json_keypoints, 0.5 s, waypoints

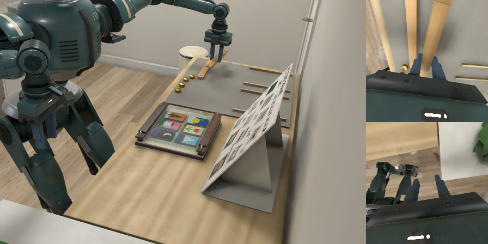R 326 -333 974, 1 2 -100, 31 -95 -2, 40. L 283 637 885, 1 0 -100, 99 14 1, 25. Base. Camera 994 -841 1504, -43 75 -51, 84 53 7
{"right": {"points": [325.4, -335.1, 1094.2, 316.8, -304.2, 974.7, 335.5, -361.2, 973.7]}, "left": {"points": [282.1, 637.6, 1005.4, 304.9, 640.4, 885.5, 260.5, 634.1, 885.3]}, "base": [0.0, 0.0, 0.000]}

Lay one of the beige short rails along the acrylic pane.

{"right": {"points": [325.5, -335.1, 1094.6, 316.9, -304.1, 975.1, 335.6, -361.2, 974.1]}, "left": {"points": [310.1, 550.8, 1009.9, 318.7, 546.1, 889.9, 301.0, 555.5, 889.9]}, "base": [0.0, 0.1, 0.000]}
